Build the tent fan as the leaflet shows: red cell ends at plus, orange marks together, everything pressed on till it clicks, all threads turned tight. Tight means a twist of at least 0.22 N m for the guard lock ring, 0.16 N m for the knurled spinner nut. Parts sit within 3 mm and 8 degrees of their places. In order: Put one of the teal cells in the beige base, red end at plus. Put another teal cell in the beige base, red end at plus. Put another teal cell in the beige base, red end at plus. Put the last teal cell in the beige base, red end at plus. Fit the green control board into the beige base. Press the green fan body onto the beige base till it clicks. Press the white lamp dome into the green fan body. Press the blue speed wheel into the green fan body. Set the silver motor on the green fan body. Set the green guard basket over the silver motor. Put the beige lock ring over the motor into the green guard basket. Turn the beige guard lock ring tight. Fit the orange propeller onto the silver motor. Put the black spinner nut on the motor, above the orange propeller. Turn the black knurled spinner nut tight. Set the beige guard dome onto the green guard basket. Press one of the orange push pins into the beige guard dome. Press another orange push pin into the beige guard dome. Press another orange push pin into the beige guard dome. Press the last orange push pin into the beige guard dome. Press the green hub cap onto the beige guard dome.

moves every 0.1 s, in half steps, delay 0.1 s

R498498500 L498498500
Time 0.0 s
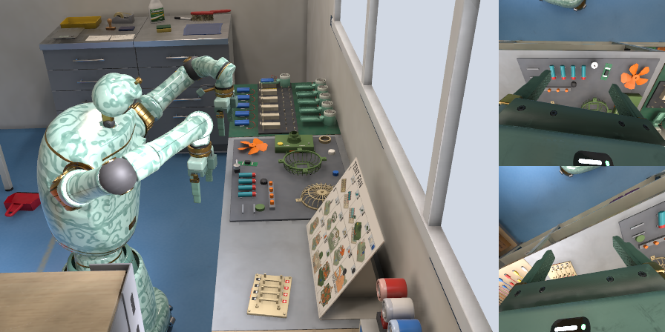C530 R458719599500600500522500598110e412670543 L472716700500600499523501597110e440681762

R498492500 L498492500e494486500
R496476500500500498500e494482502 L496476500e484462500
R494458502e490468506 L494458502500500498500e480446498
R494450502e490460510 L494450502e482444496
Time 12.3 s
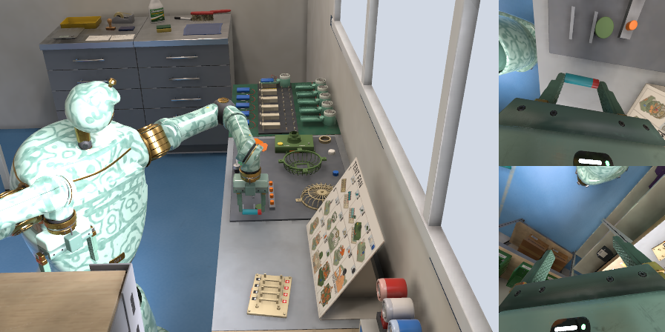C530 R390707496500600500563500578110e324667472 L494756622500600501600500493063e471696692

L518496393496504499500
L518496393496504499500
L520496393498504499500
L522498394498506499500
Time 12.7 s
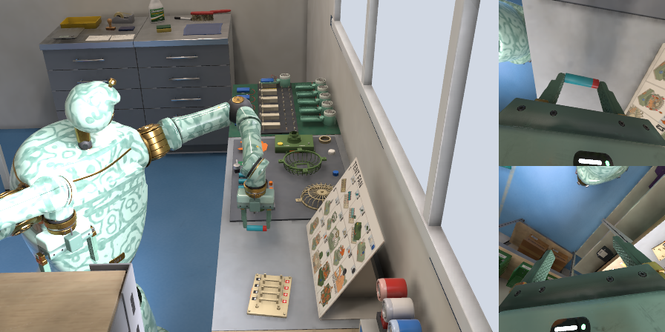C530 R390707496500600500563500578110e324667472 L498756598500600500599500490063e485686671

L524500394
L524500394499504497500
L526502395499504497500
L526504397499504497500
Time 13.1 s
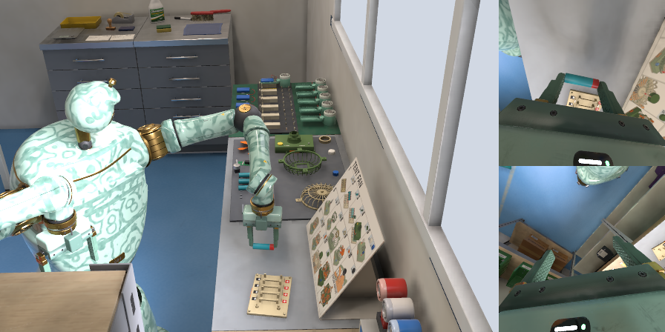C530 R390707496500600500563500578110e324667472 L503756575499600501599501486063e492683647

L525510405498504499500
L520514429498504499500
L512516460
L507512483
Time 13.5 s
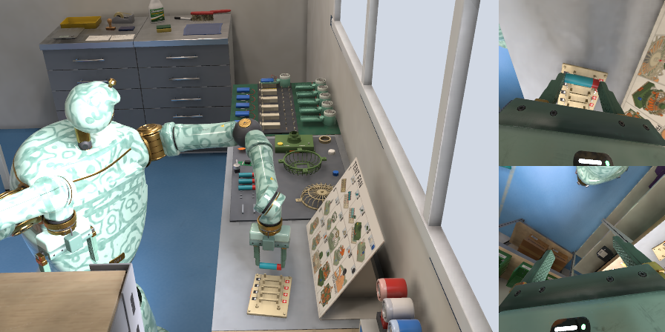C530 R391707496500600500563500578110e324667472 L507759558499600500599501484063e493686627

L504506495499500497500
L503502499
hold
hold
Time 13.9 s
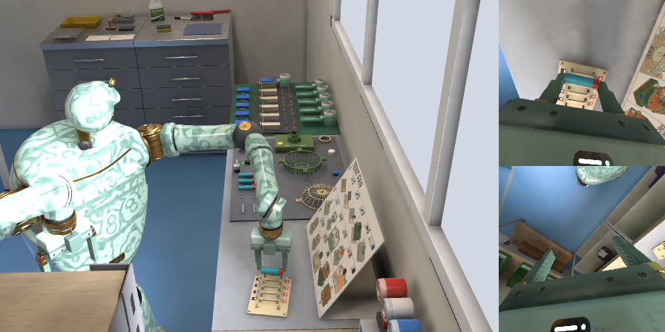C530 R390707496500600500563500578110e324667472 L507761556500600500599500483063e492687625

hold
L501504498
L502510494
L499516496
L498518499
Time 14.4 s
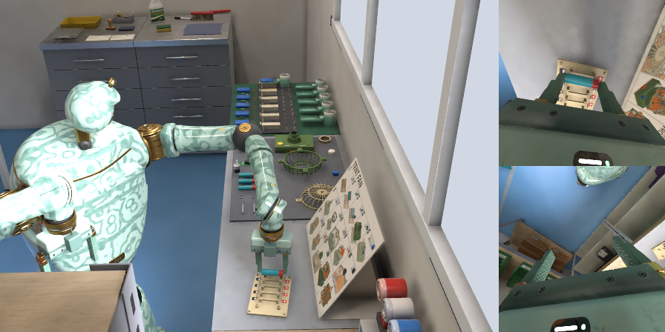C530 R390707496500600500563500578110e324667472 L508762555500600500599500484063e492688624

L499518502
L500518500
L500520500
L500522500
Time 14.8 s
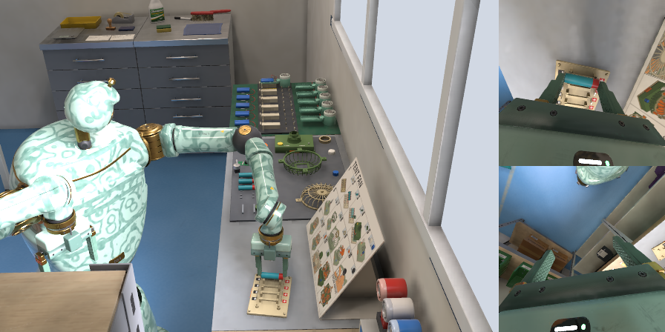C530 R390707496500600500563500578110e324667472 L508765555500600500599500484063e492690623

L499516502
hold
L499510502
L499502502
L500496500
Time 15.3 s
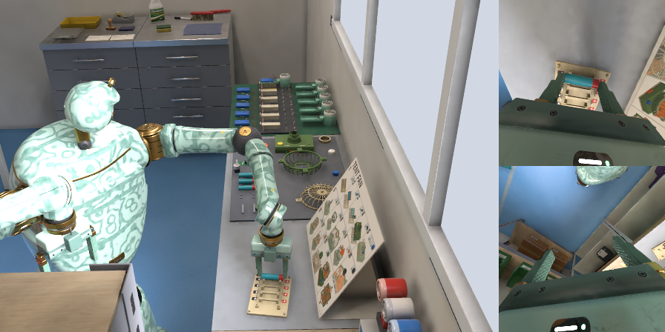C530 R390707496500600500563500578110e324667472 L508766555500600500599500484063e493691623

L500492500
L500490500
hold
hold
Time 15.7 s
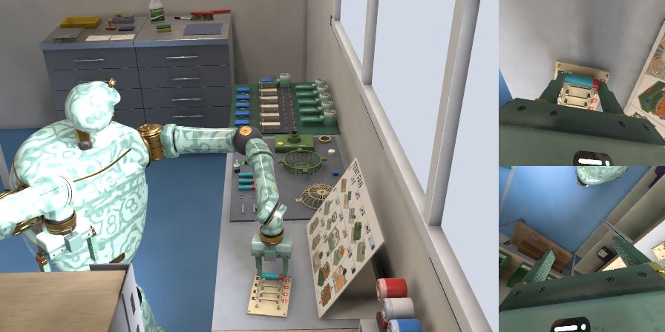C530 R390707496500600500563500578110e324667472 L508765555500600500599500483063e493690623

hold
L499498502500500500520
hold
hold
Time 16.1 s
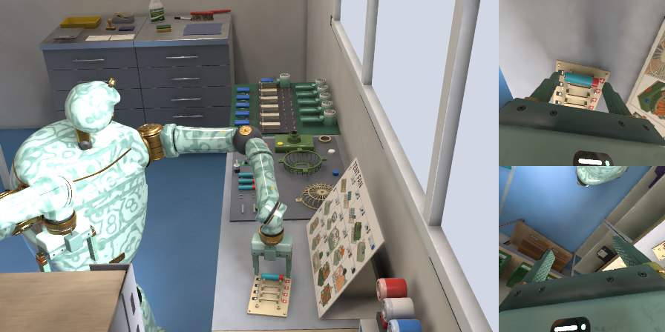C530 R390707496500600500563500578110e324667472 L508765555500600500599500483083e493690623

hold
L498492499
L497480501
L496468520500498500500e501476523
L492462552e503466551
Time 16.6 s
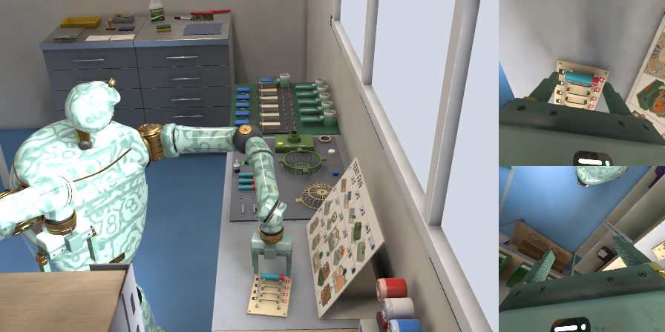C530 R391707496500600500563500578110e324667472 L508763555500600500599500483083e493689624

L489468582500496500500
L486476598500496500500
L484486606500496500500
L483492608502496501500
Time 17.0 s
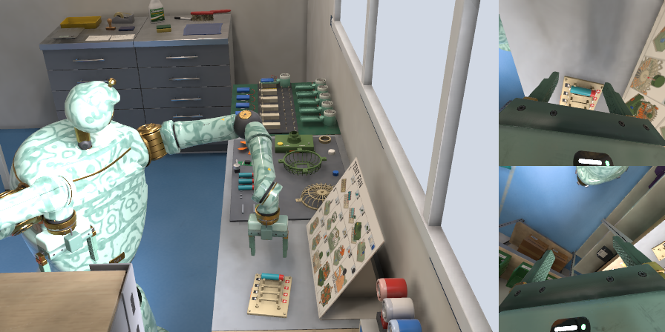C530 R390707496500600500563500578110e324667472 L505756571501600499599499486083e493683640

L483494610502496501500
L483494610501496503500
L483496608501496503500
L483498608502496501500
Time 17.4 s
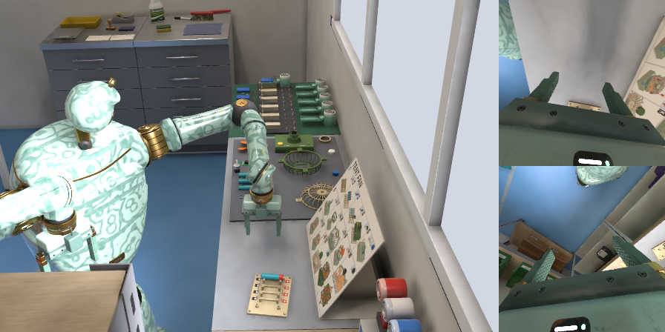C530 R390707496500600500563500578110e324667472 L502755594501600499599499489083e488685664

L483498610502496501500
L483498610502496501500
L485498610502494501500
L485500609
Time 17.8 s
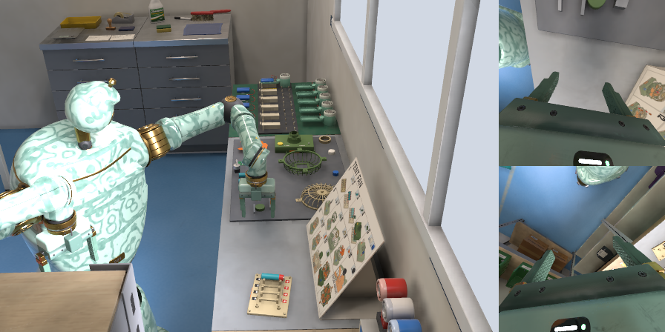C530 R390707496500600500563500578110e324667472 L498754617501600499600499492083e476692686

L483502608502496501500e412560573
L483502610502496501500e407560565
L485502610502496501500e407556551
L485504610502496501500e405548542
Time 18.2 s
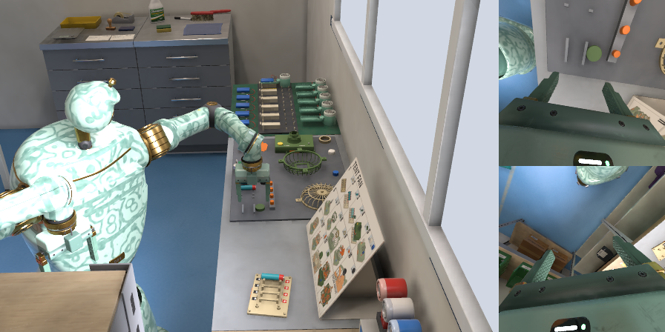C530 R390707496500600500563500578110e324667472 L495754640501600499600499495083e457705703

L485506610502494501500e406542534
L482508612e414536522
L484512606504496501500e422534514
L486518598502496501500e431530508
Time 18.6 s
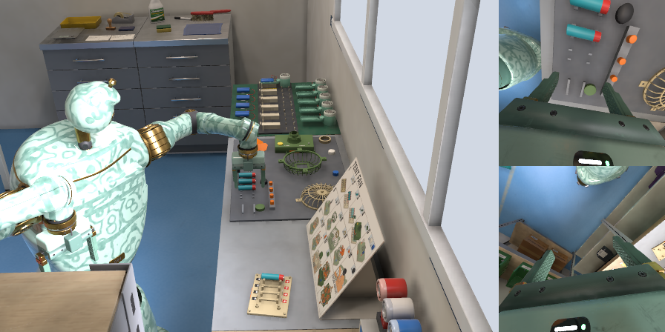C530 R390707496500600500563500578110e324667472 L492756663501600499600499498083e437715710

L489524576502496501500e450532499
L493526544e472526496
L497520518
L500510506
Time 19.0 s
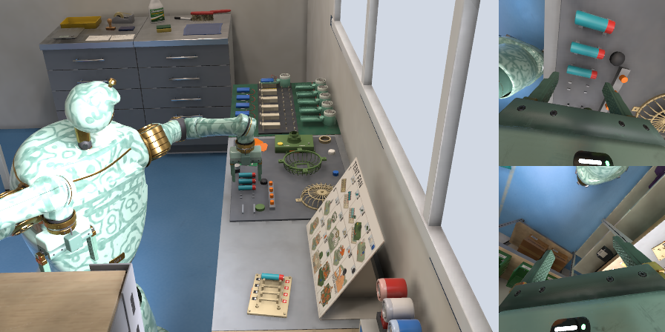C530 R390707496500600500563500578110e324667472 L489760679500600499600500500083e426722710

hold
hold
hold
L498510499
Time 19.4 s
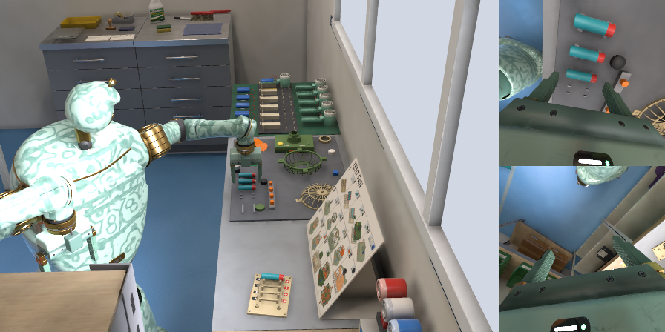C530 R390707496500600500563500578110e324667472 L489762679500600500600500500083e425723710

L498520499
L500524500500502500500
L500524500
L498514499
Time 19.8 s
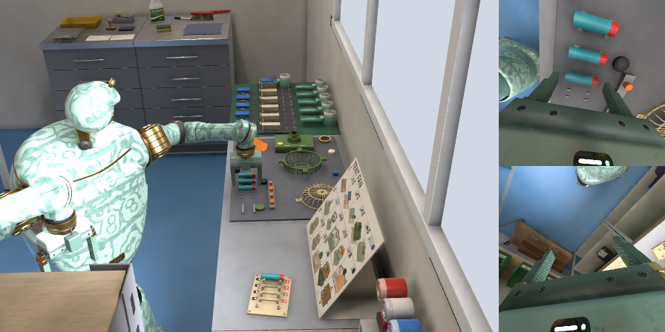C530 R390707496500600500563500578110e324667472 L489766679500600500600500499083e425725709

hold
hold
hold
L499500502500500500460
L499500502500500500460e501508496
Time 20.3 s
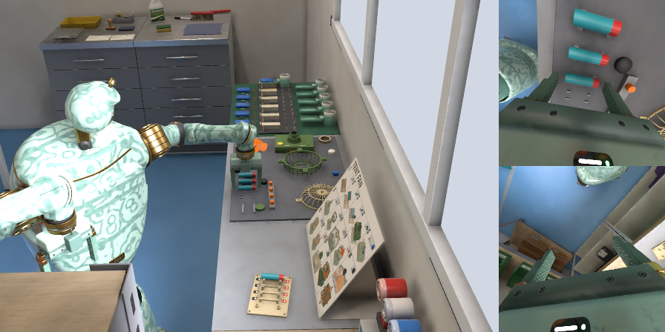C530 R390707496500600500563500578110e324667472 L489767679500600500600500499083e424726709

L500500500500500500460
L500500500500500500490
L500492500500500500490
L500480500500500500490
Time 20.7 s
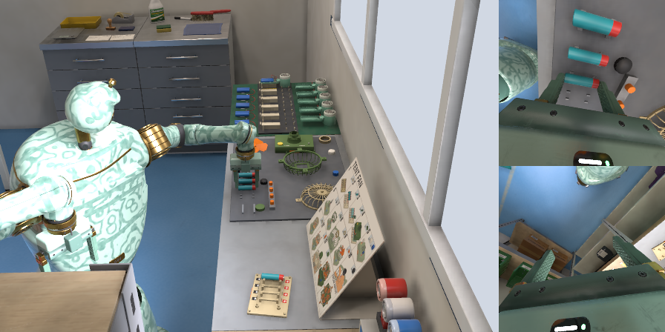C530 R390707496500600500563500578110e324667472 L489767679500600500600500499063e424727708

L501466484
L500458454
L500462427500502500500e549462503
L499472408499504502500e564464497
